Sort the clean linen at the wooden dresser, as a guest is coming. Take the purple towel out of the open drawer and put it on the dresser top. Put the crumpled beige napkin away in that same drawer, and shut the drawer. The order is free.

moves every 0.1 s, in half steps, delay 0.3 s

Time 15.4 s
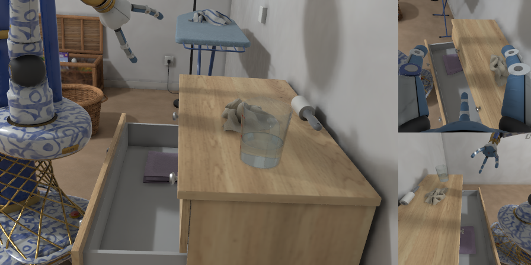C524 R462556536539559570580515442142t500418647i571541647m429541647e381513552

hold
R500510510499500502500t500503501i496498502m504498502
R501528527497502503500t500507502i491495503m509495503
R502548545496504505500t500502500i499499500m501499500
R501564560495506509500t500511503i485491504m515491504
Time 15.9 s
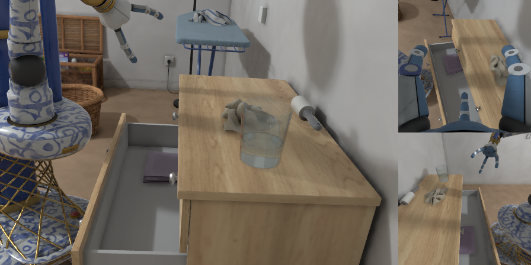C524 R462556537539559570580515442142t500418647i571541647m429541647e381513552

R503572567494506511500t500499499i503501498m497501498
R503578569492506509500t500501500i499500500m501500500
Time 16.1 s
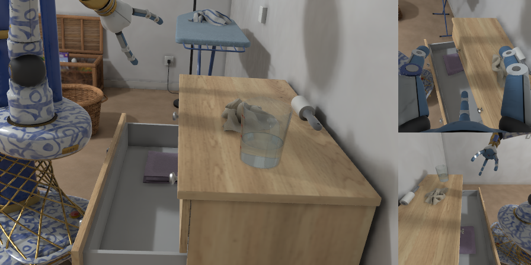C524 R462560540539560569579516441136t500423648i566538649m434538649e380513553

R501580565492506509500t500509501i488494501m512494501
R501582562494506511500t500500499i503502498m497502498
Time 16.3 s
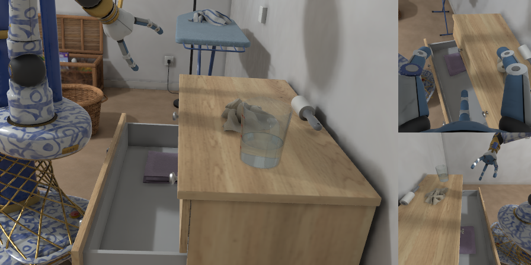C524 R462568547539563568578518439127t500427649i561535650m439535650e378512557

R504584562493506512500t500501498i503501497m497501497
R503584559491508511500t500498498i506503497m494503497
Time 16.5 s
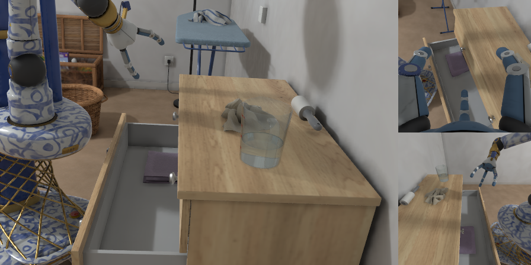C524 R462577555538566565576518437131t500425648i563536649m437536649e376512560

R503586557492508509500t500510501i489494502m511494502
R501588552494506511500t500502499i500500499m500500499
